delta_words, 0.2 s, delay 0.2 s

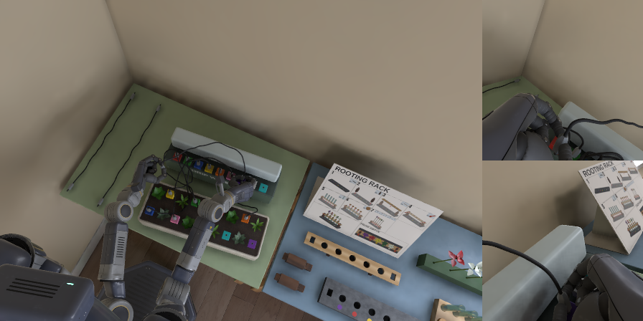R 119 1343 446, 3 65 76, 100 -3 -2, 1, tips 19 35 105, 18 57 108, 7 45 62, -10 43 56, -22 42 51. L -168 1235 439, 79 48 38, 44 0 -90, 2, tips 19 -34 106, 19 -57 107, 7 -45 62, -10 -43 56, -22 -42 51. Base. Camera 1477, 8 93 36, 100 -8 0

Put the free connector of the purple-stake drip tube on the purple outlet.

R left 2 down 5 near 2 tipaway 2 tipright 1 close 1t499518490i505479483m500499501r500500500l501499501 L right 0 close 2t501493497i501508495m500500499r500500499l500500500 B500500500
